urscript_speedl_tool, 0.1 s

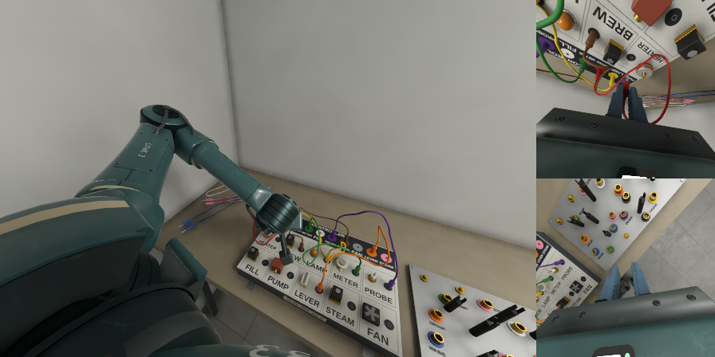R 381 350 9, 23 97 12, 44 1 -90, 22. L 33 414 366, 6 80 59, -100 2 8, 11. Base. Head 40 34. Camera 537, 0 56 83, 100 0 0

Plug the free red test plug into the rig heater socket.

speedl(in_tool([0.000, 0.000, 0.000, 0.00, 0.00, 0.00]), a=5) # right
rq_move(205) # right
speedl(in_tool([0.054, 0.008, 0.074, 0.00, 0.00, 0.00]), a=5) # left
rq_move(255) # left
set_base([0.000, 0.000, 0.00])
set_head([0.00, 0.00])
